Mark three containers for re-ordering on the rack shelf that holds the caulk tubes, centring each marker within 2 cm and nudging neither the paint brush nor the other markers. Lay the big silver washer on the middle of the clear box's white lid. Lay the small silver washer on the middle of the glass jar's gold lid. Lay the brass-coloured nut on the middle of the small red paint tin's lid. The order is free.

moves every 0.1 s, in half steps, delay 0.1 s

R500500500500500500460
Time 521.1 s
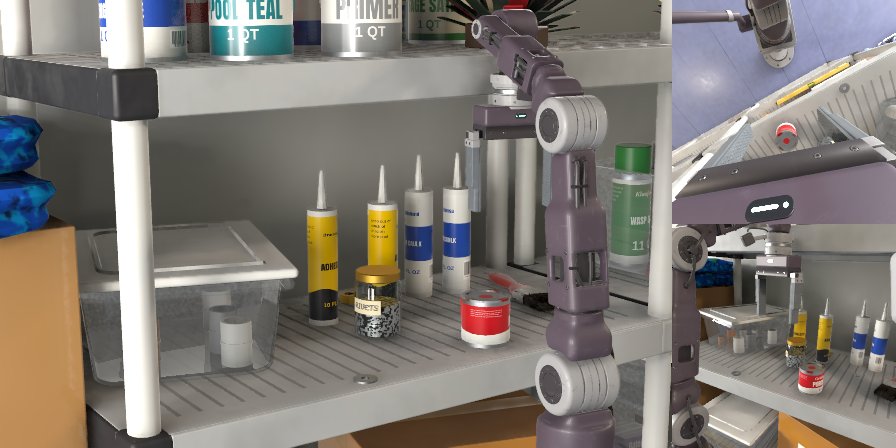C511 R566578662500600500404500472110e576540608

R502510508504500501460
R505524519513500503460
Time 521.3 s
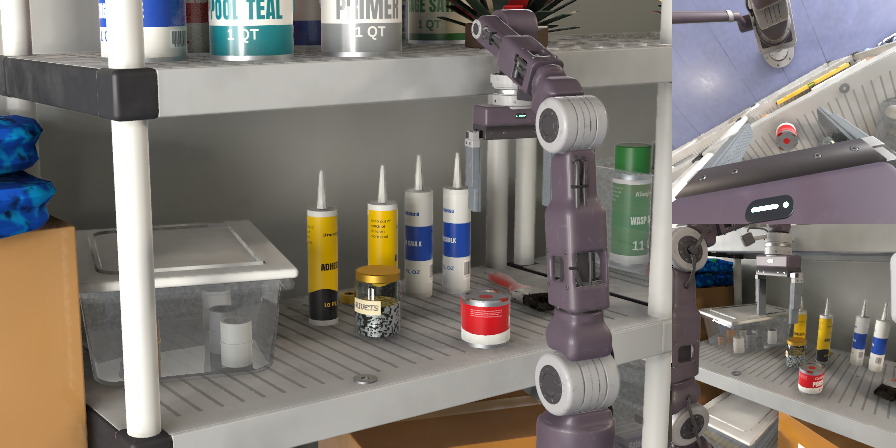C511 R566578662500600500404500472110e576540608

R508542535522500507500
R512556551531502509460
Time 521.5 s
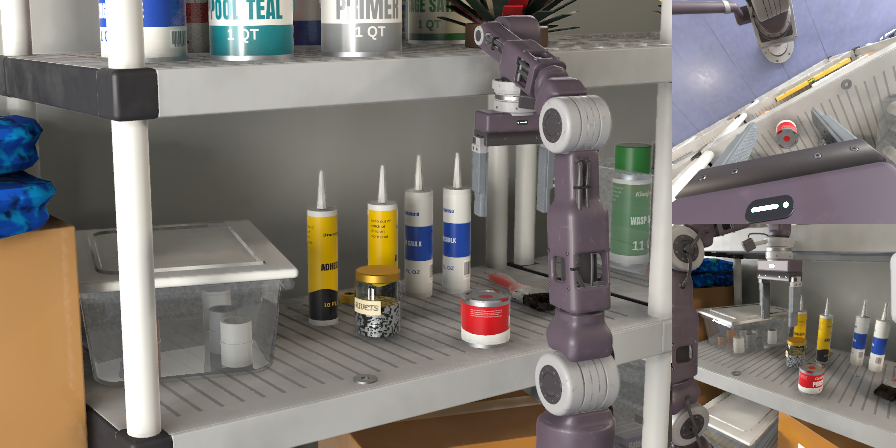C511 R566581665498600505404500472081e577540606

R512568567537502510467
R509574580539502509500
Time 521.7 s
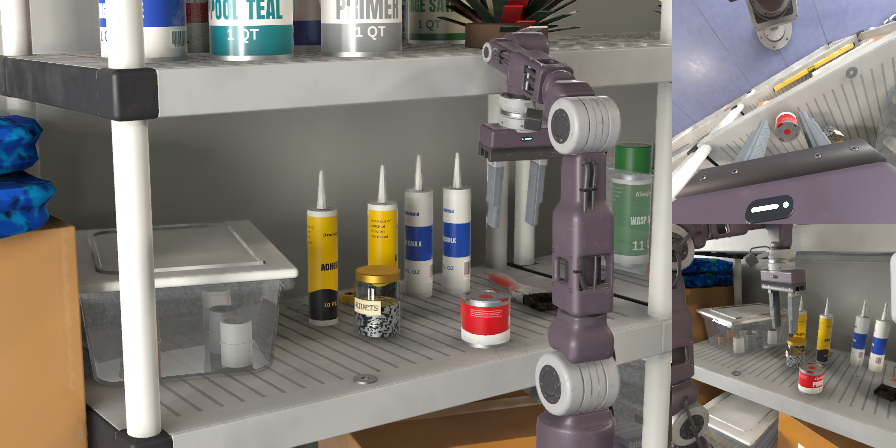C511 R568587670495599515404499473042e579540602

R503572590535502508500
R500566597530502507500
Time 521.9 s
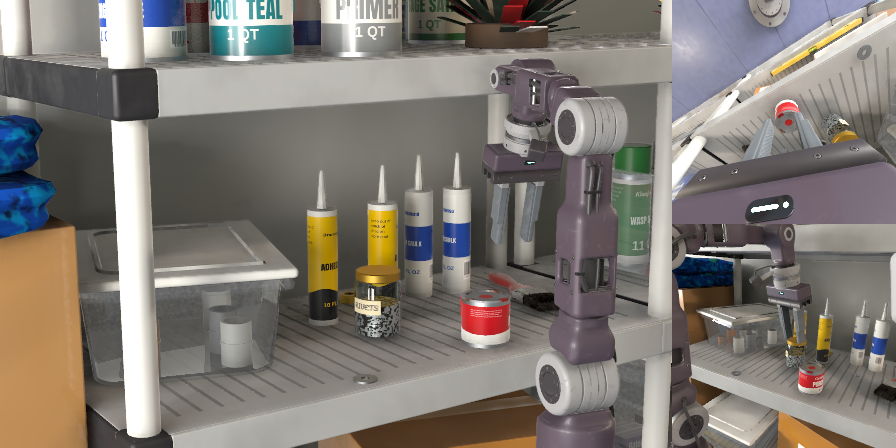C511 R568595678492596528404500473037e580540599

R497562601526502506500
R496560604524502507500
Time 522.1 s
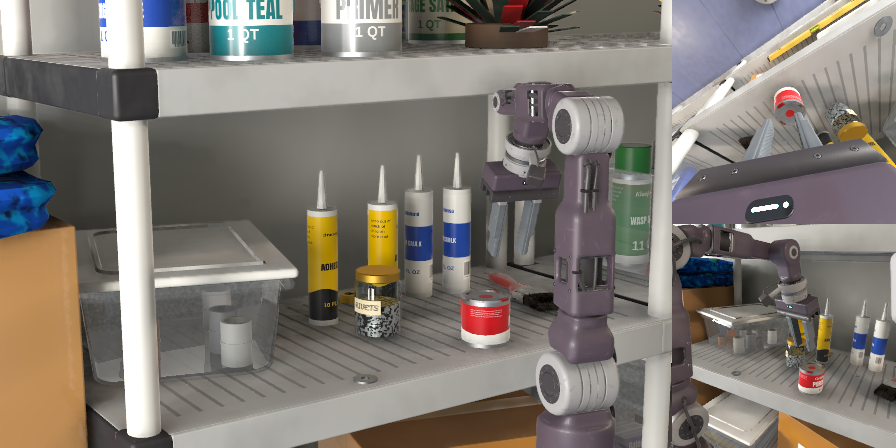C511 R568601688490593536404500474037e580540601

R492556607520504506500
R490554607515504503500
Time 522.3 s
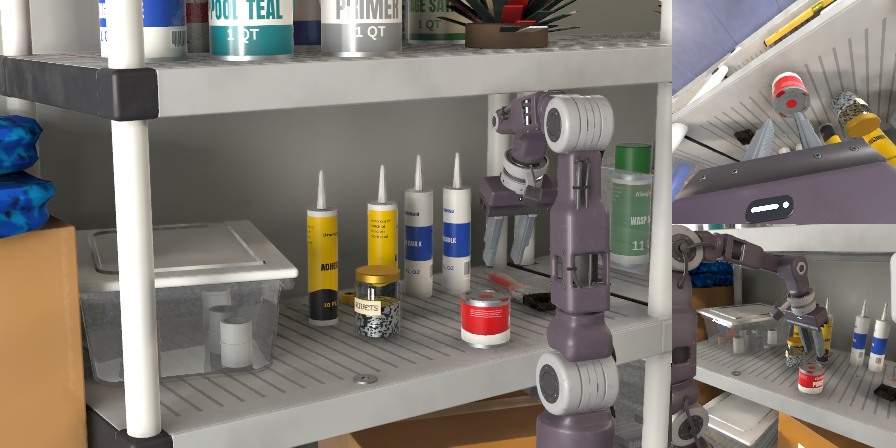C511 R567607698488590543403499474037e578540606

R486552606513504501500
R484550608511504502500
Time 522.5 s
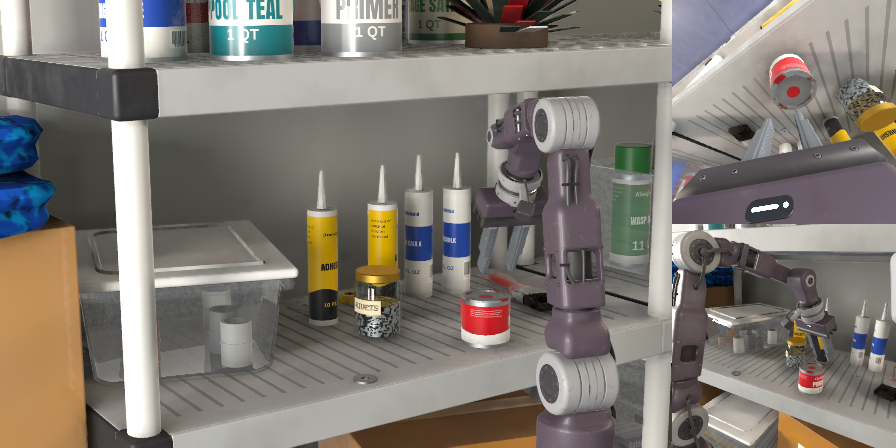C511 R566612709488588546403500476037e576541614

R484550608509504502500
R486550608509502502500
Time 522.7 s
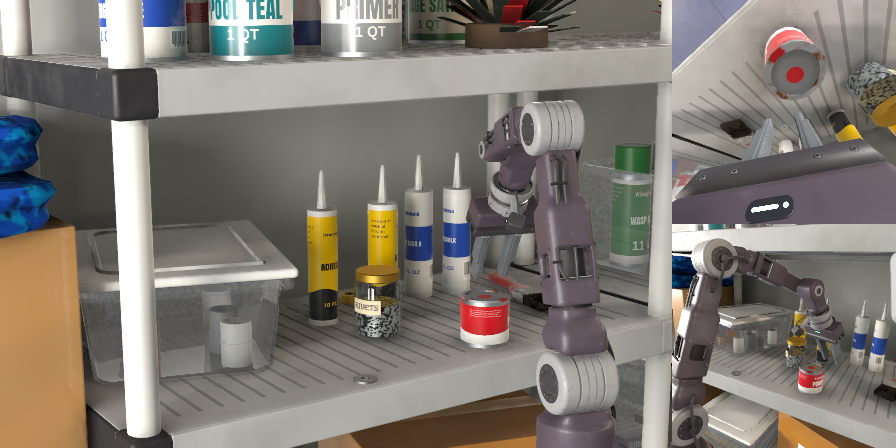C511 R565617719488586549403500477037e573543624

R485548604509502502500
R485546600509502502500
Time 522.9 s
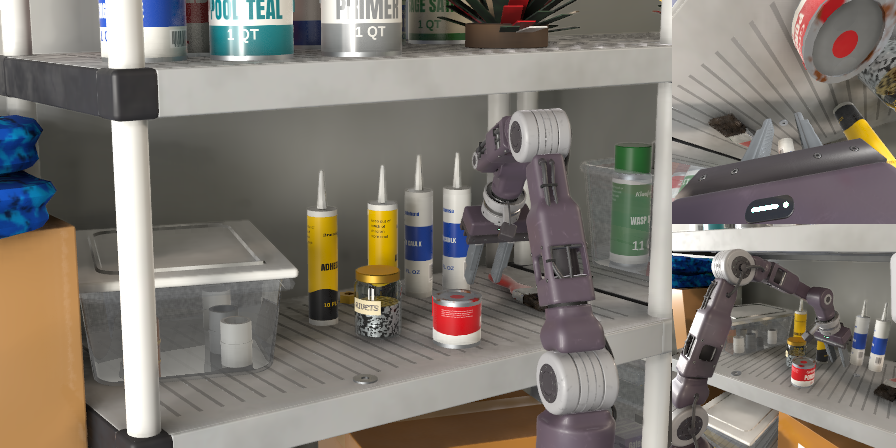C511 R563622729488585551403500478037e571547634

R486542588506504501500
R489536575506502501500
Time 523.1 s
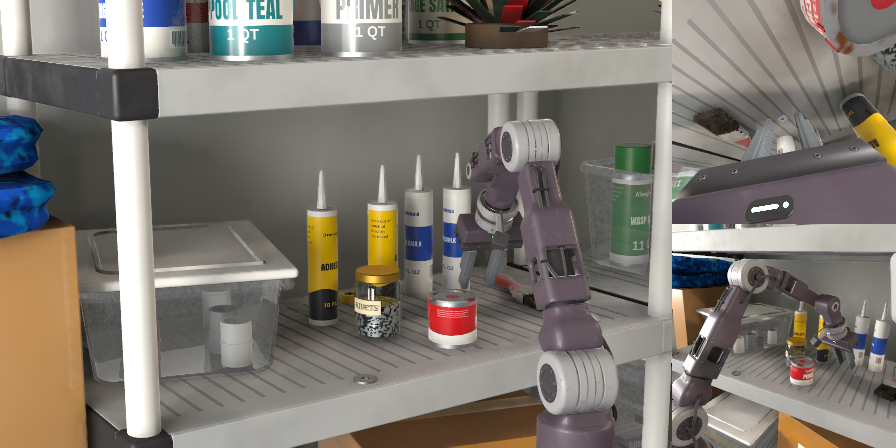C511 R562627739488584553402500479037e569551642

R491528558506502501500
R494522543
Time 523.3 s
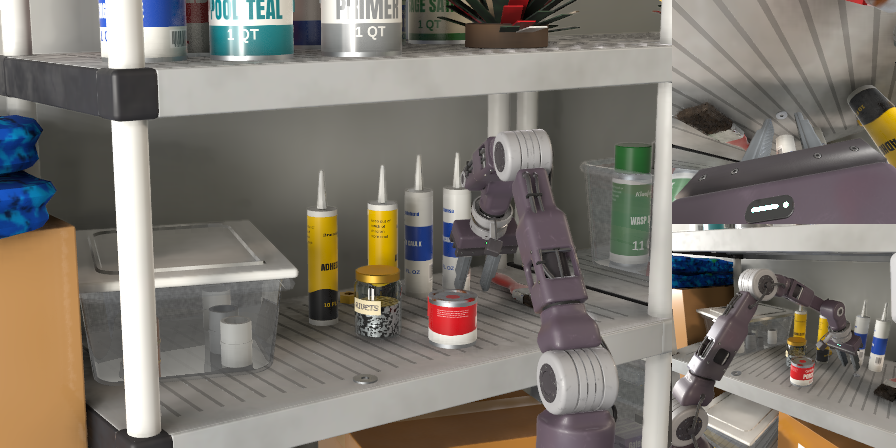C511 R561630746489583554402500479037e567555649

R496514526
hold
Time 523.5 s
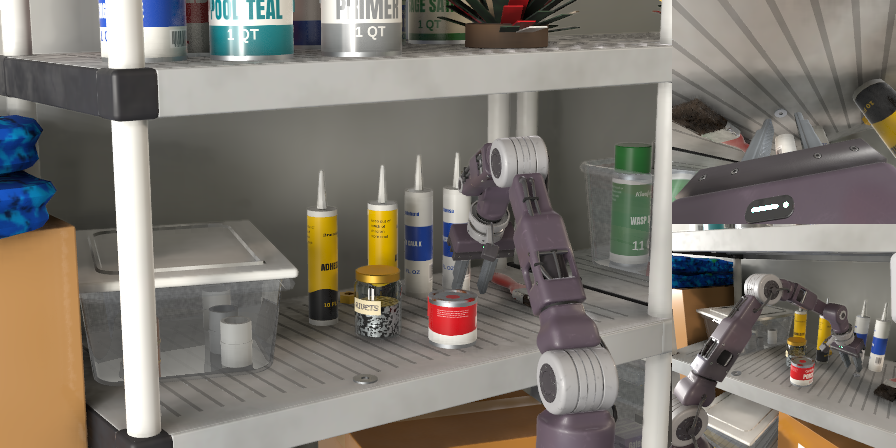C511 R560632749489583555402500480037e567558653

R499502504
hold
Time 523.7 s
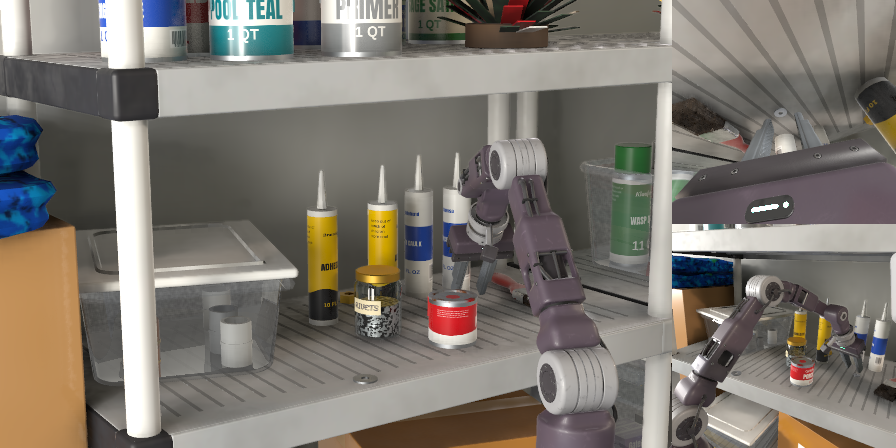C511 R560633750489583555402500480037e567559654

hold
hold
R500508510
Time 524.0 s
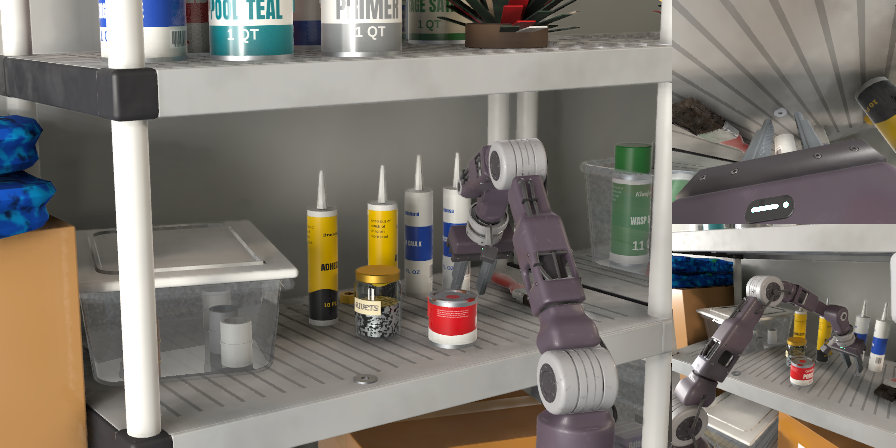C511 R560633750489583555402500480037e566559654

R501518522
R503526528502502501500
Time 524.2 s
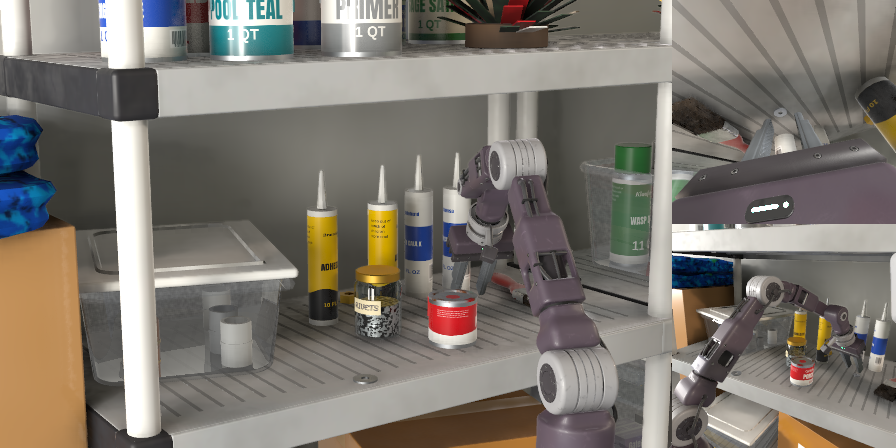C511 R560633751489583555402500480037e566560654

R503528528
R500526518
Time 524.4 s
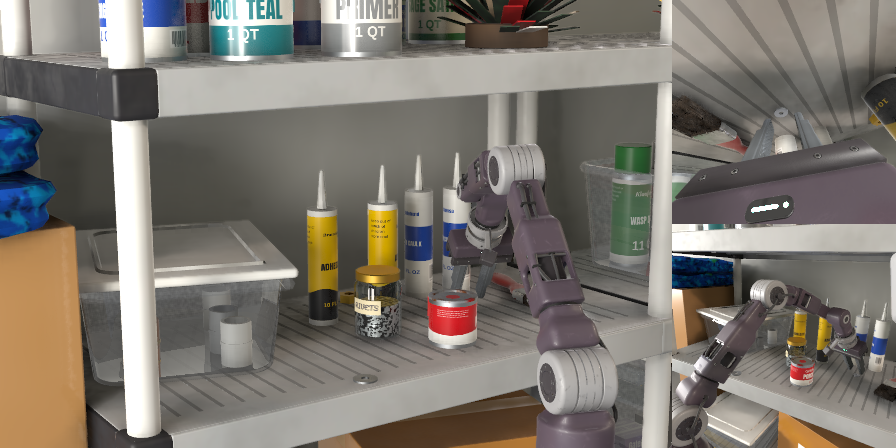C511 R560636754489582556402500480037e566562657

R500522508
R500514500
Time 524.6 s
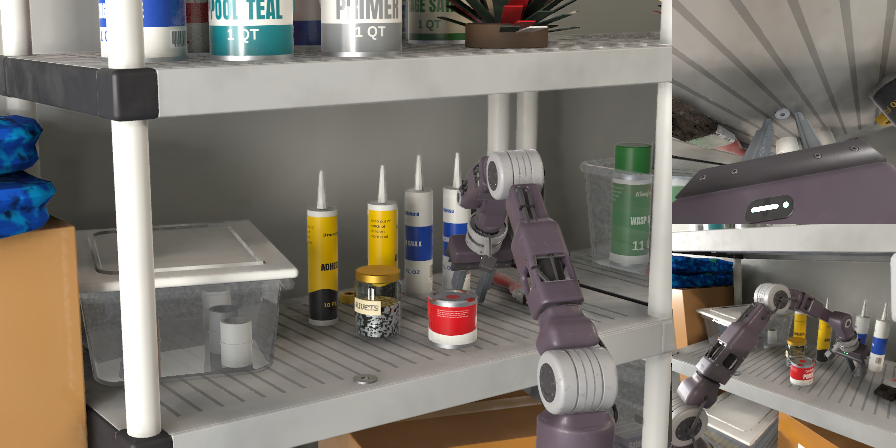C511 R560639756489582556402500481037e566564659

hold
hold
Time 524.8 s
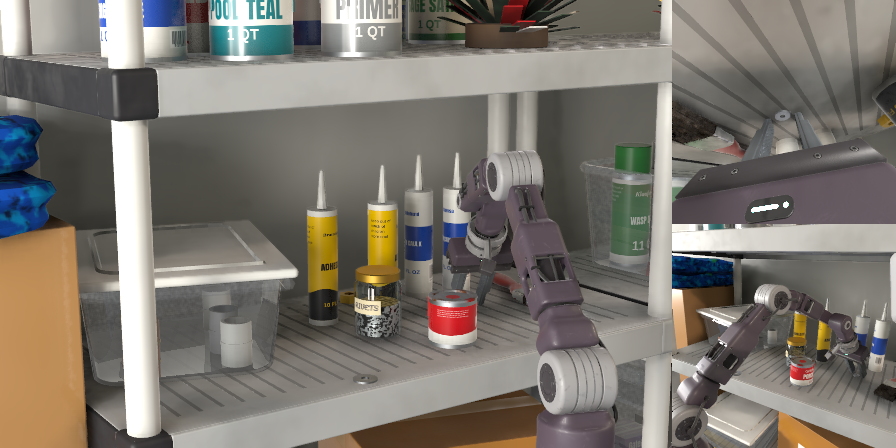C511 R560639756489582557402500481037e566564660

R500510500498500500462
hold
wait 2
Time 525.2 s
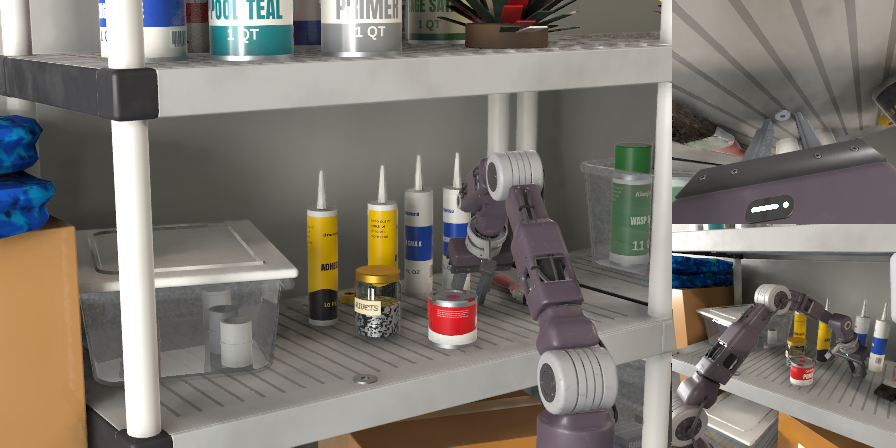C511 R560639756489582557402500481037e566564660

hold
hold
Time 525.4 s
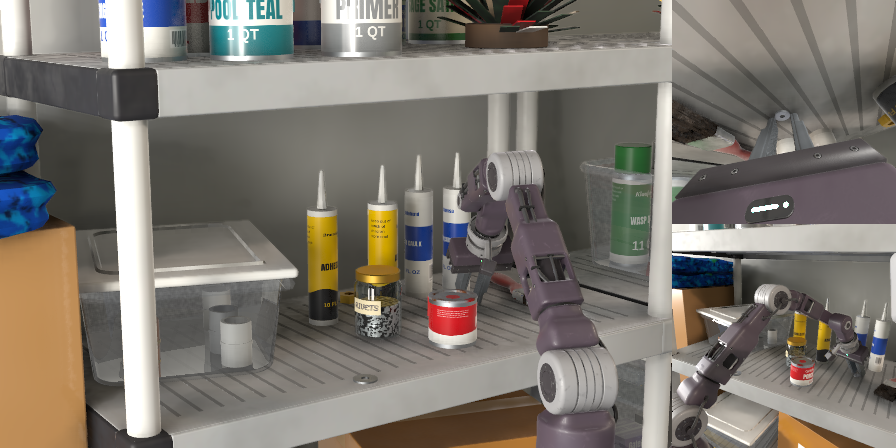C511 R561639756489582557402500481023e566564660

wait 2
R493486496500498500500
R487464487
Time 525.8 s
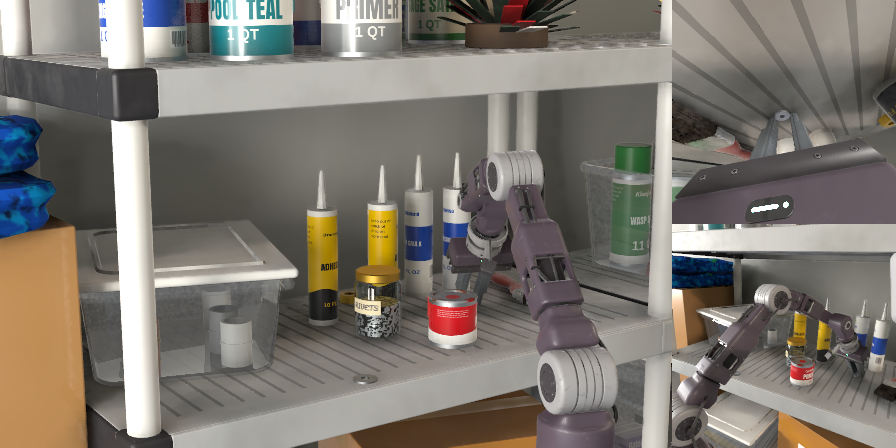C511 R561639756489582557402500481023e566564660

R473442471502494501500
R461438456504492501500
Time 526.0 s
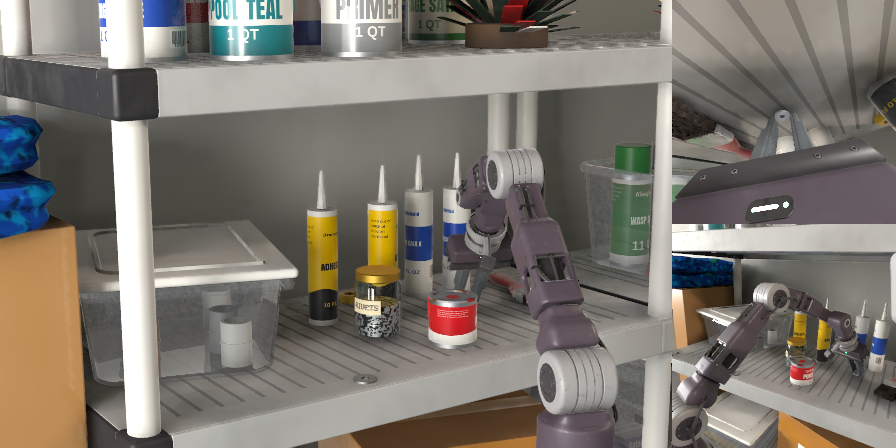C511 R559636755488582557402500480023e566563658

R448436444507490503500
R443436440507490503500
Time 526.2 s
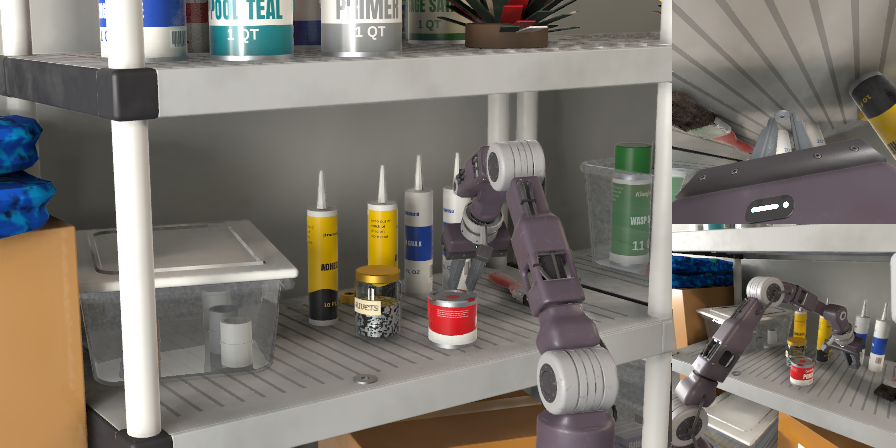C511 R556630751486581558403500477023e566559653

R440436436505488503500
R440436436505488503500
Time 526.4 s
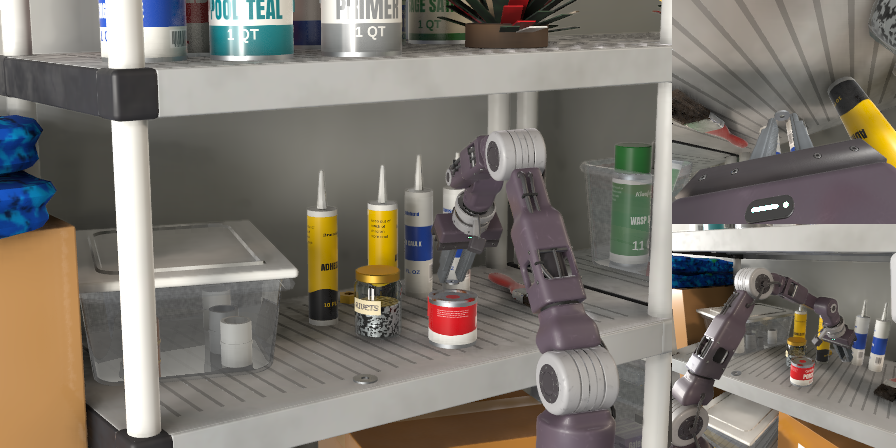C511 R550624745484579559403500474023e564554646

R437440435505488503500
R435442433505488503500
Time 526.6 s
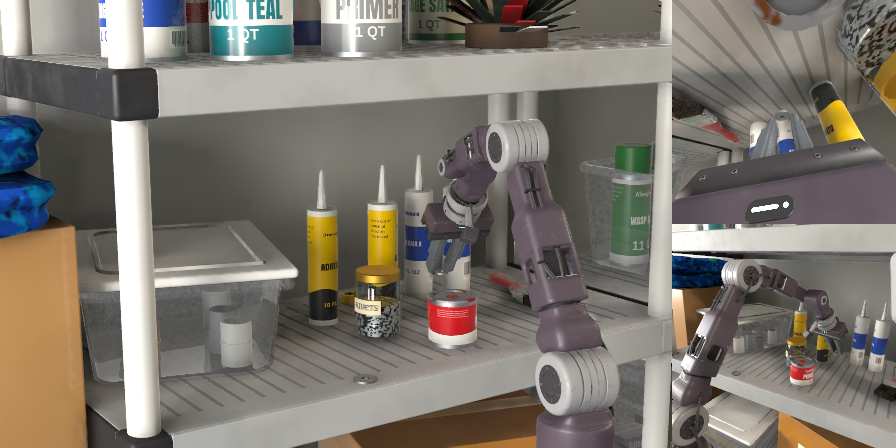C511 R544617739481578560405499470023e564550639

R433452432502488501500
R428460431502486500500
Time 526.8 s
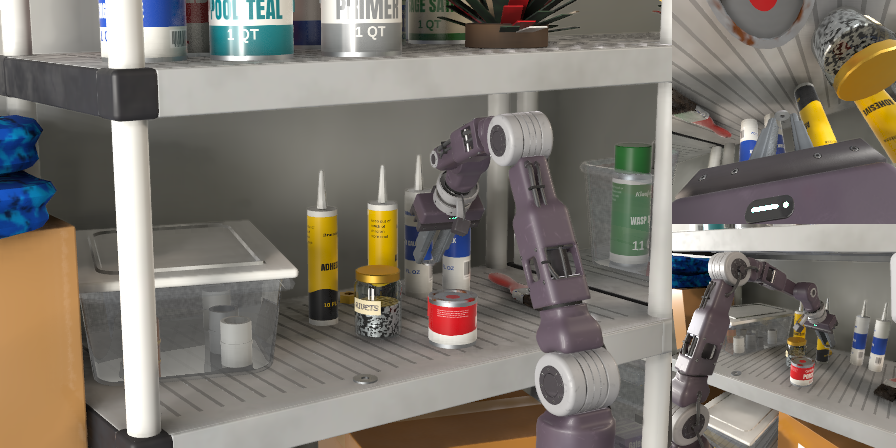C511 R538612732478576561406499467023e564547632

R427478435500484500500
R430492440498484499500
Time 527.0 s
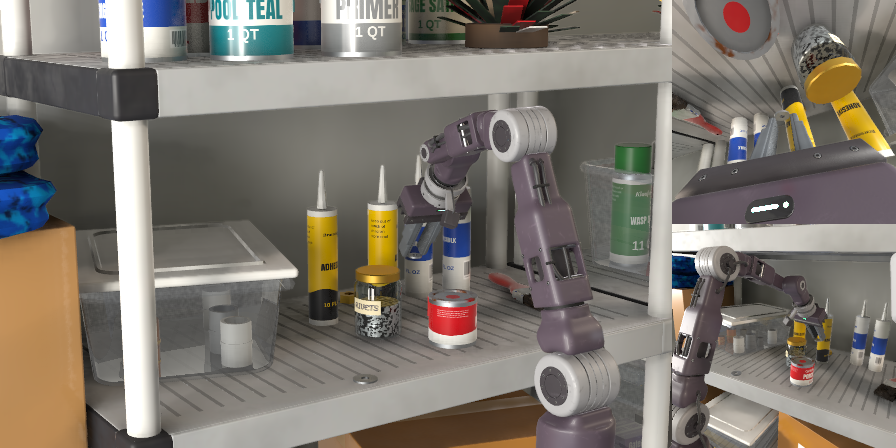C511 R531607725475576560407500463023e564545626

R441508450496486499500
R454518462496490499500
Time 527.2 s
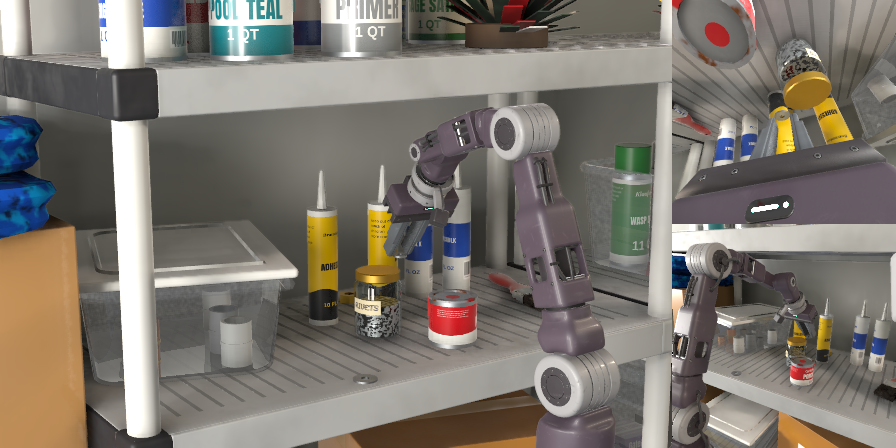C511 R524606719472576559409500458023e564544622

R470524476496492499500
R485524487
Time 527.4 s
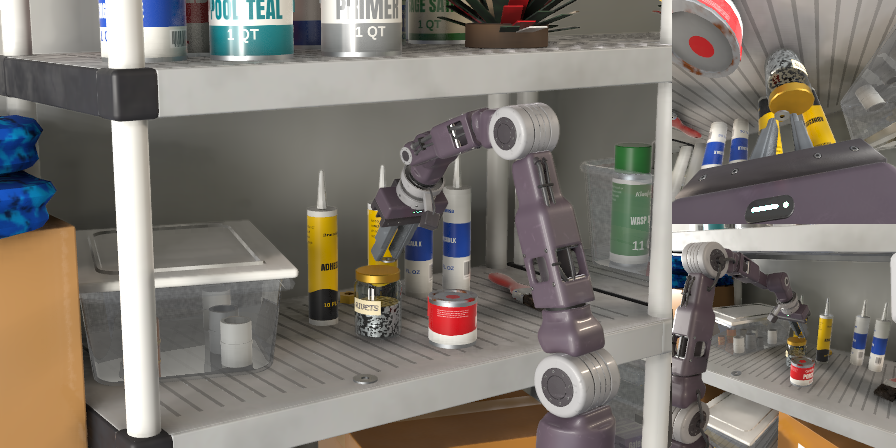C511 R519608715471577557411500454023e563544621

R495518495
hold
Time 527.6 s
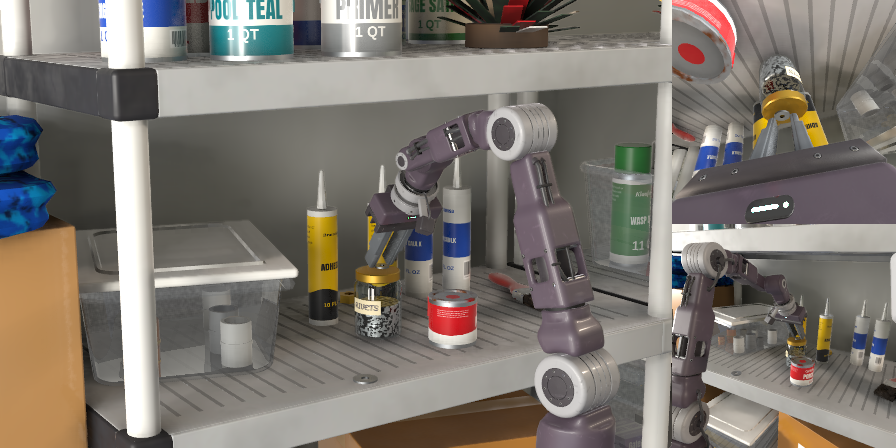C511 R518610714470578555412500453023e562544621

hold
R500502500500500500516
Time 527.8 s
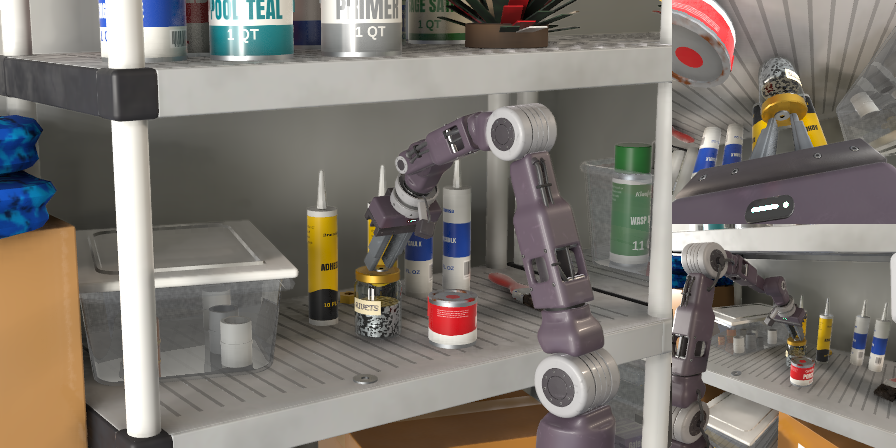C511 R517611713470578555412500453023e562544621

R500500502
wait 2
R500500500
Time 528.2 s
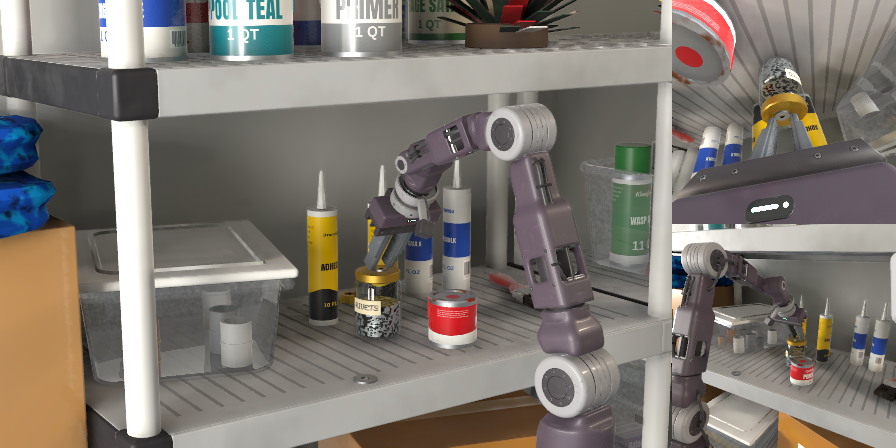C511 R517611713470578555412500452023e562544621

hold
hold
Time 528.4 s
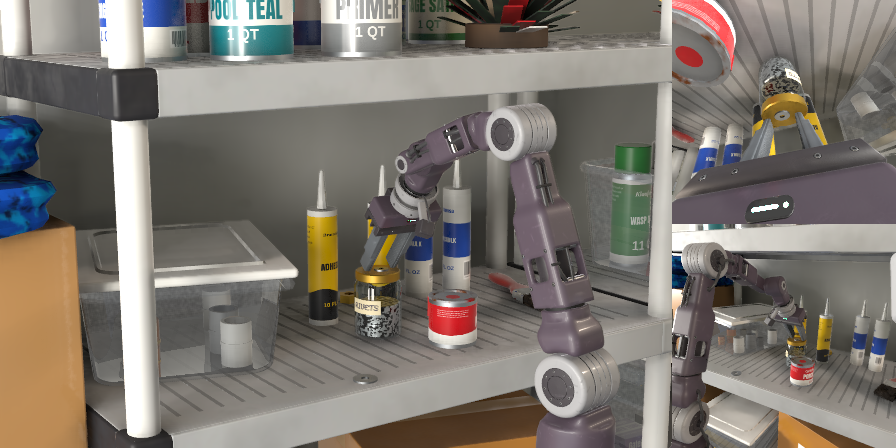C511 R517611713470578555412500453039e562544621

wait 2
R501484504
R504472507502498501500
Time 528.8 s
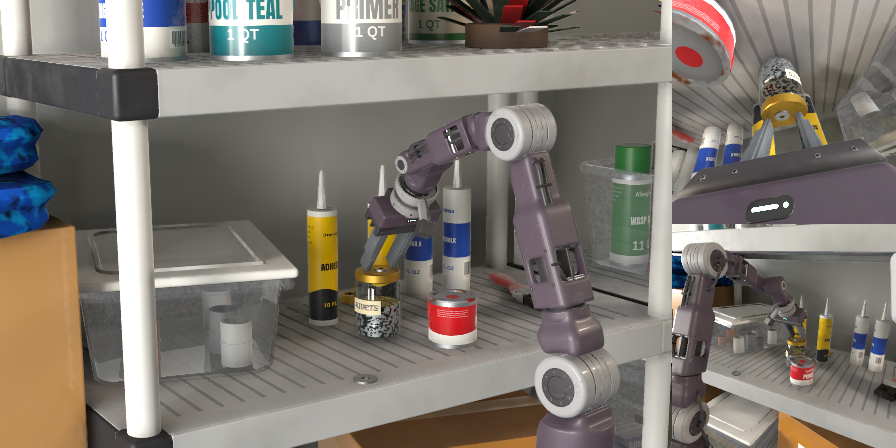C511 R517611713470578555412500453039e562544621

R508472519507492504500
R513484530510488506532
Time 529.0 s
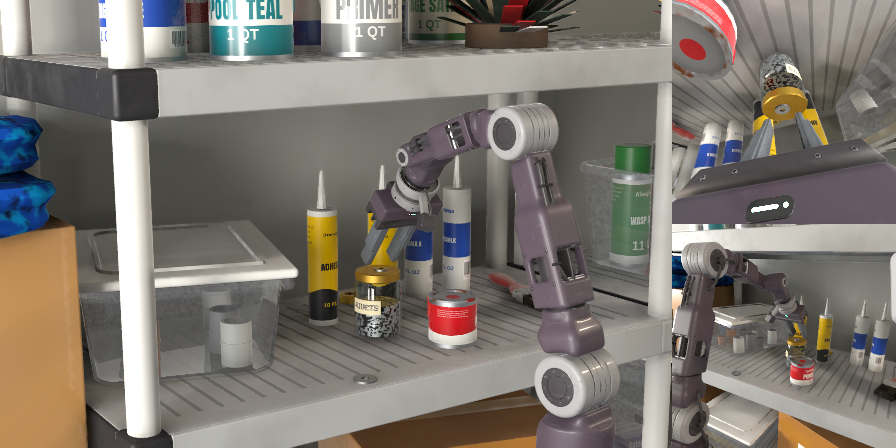C511 R518607714469577556413500452039e563544621

R523492544512482509500
R528498551515478511500
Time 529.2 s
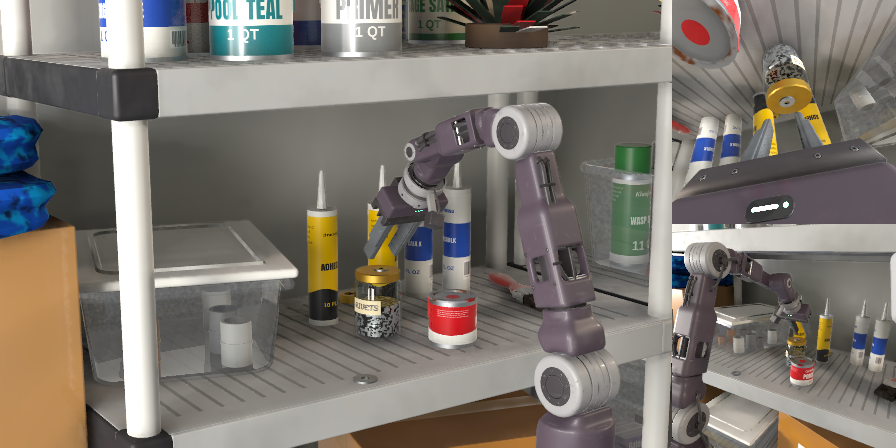C511 R519606718464574557415500447039e564544622

R532498556515474513500
R532498556513472511500
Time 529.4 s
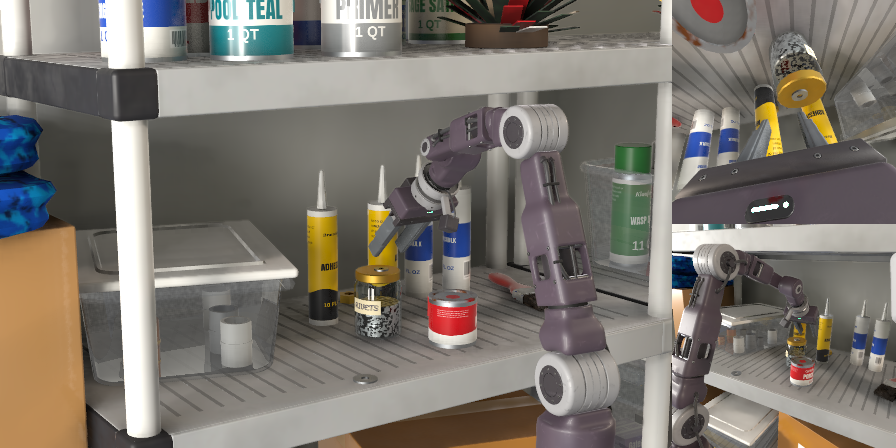C511 R522606723457570557419499441058e567544626

R531498554510470508500
R527498547507472504500
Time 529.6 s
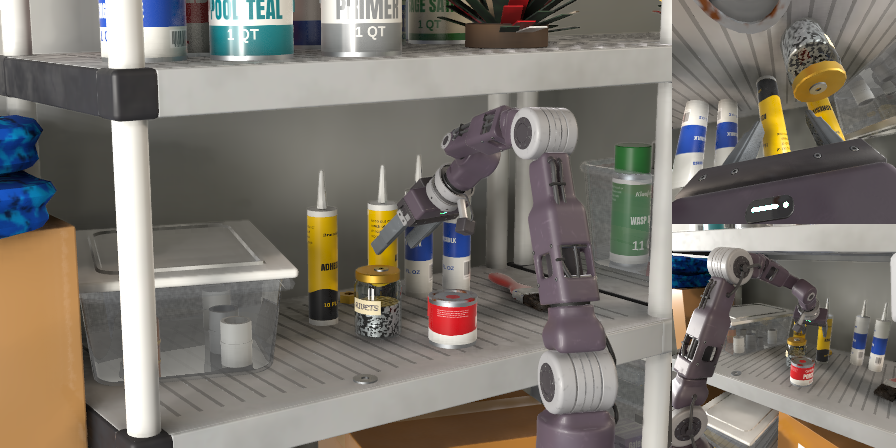C511 R525606729449566555426498433071e572546632

R520498541504476501500
R512498532502480500500
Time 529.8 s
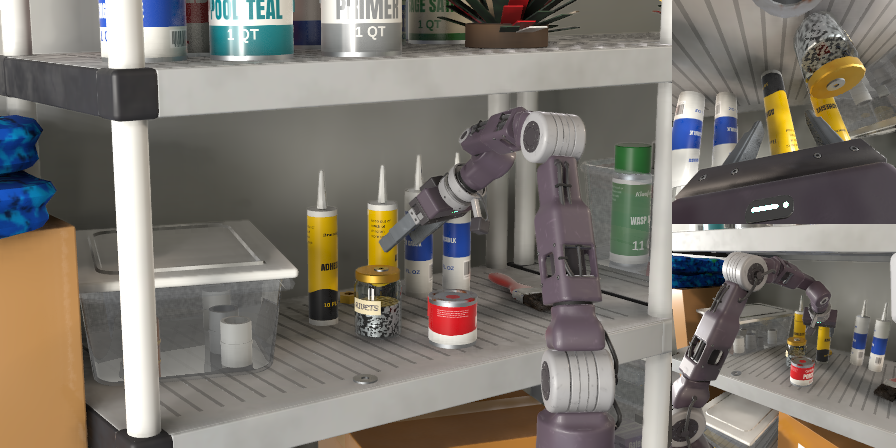C511 R528606733443564552432499426071e576548638

R500500527500488498500
R493504522500494498500
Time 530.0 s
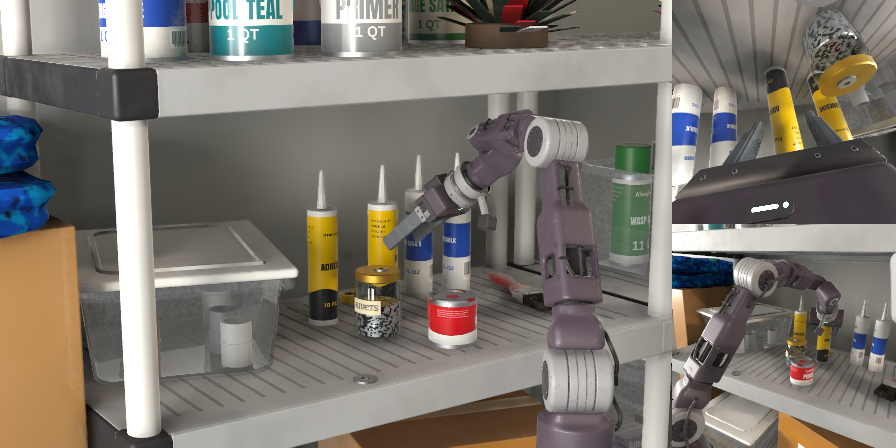C511 R529605736440564548437500422071e578551643

R491502514
hold
